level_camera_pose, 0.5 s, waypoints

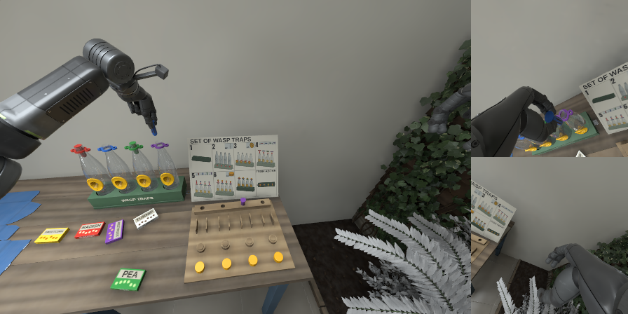R 440 162 295, 0 100 0, 9 0 100, 52, tips 15 13 124, 24 80 125, 7 80 125, -10 40 66, -21 39 59. L -289 244 526, 0 100 0, 25 0 -97, 9, tips 15 -35 123, 23 -59 125, 6 -59 125, -10 -43 56, -22 -42 51. Base. Head 0 36. Camera 643, 0 59 80, 100 0 0
R610541324500600500509500600052t500500500i500500500m500500500r500500500l500500500 L428561381500600500525500403009t500500500i500500500m500500500r500500500l500500500 B500500500 E500500

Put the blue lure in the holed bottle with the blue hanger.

R610540324500600500509500600052l500500499 L377562386500600500542500409000t501491497i499505498m500504499r500501500 E501500
